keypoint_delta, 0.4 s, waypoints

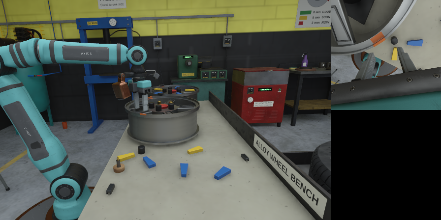R -118 230 844, 0 100 0, 70 0 -72, 50. Base. Camera 435, -1 28 96, 100 3 0

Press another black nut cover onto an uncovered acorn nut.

R495646453519500513478500485
